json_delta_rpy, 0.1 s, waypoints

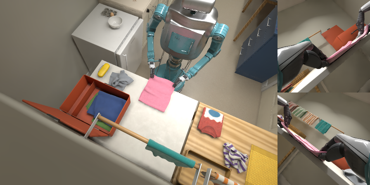R 414 -119 27, 71 35 -61, 58 20 79, 0, tips 16 38 125, 21 51 126, 3 51 126. L 416 100 26, 71 -35 -61, -57 20 -79, 0, tips 15 -37 126, 22 -52 126, 6 -50 125. Base. Camera 1135 65 1278, -38 -17 -91, -43 90 2

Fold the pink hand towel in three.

{"right": {"position": {"x": -24.0, "y": 0.5, "z": 35.9}, "rotation": {"roll": -0.1, "pitch": 14.1, "yaw": -0.4}, "thumb": {"thumb_x": 3.2, "thumb_y": 33.6, "thumb_z": -15.8}, "index": {"index_x": -2.9, "index_y": -22.7, "index_z": -11.3}, "middle": {"middle_x": 1.6, "middle_y": -10.1, "middle_z": -5.5}}, "left": {"position": {"x": -24.5, "y": 0.2, "z": 36.0}, "rotation": {"roll": -0.5, "pitch": 14.3, "yaw": 0.0}, "thumb": {"thumb_x": 3.6, "thumb_y": -35.1, "thumb_z": -16.2}, "index": {"index_x": -3.7, "index_y": 23.6, "index_z": -10.7}, "middle": {"middle_x": -1.2, "middle_y": 8.7, "middle_z": -5.1}}}
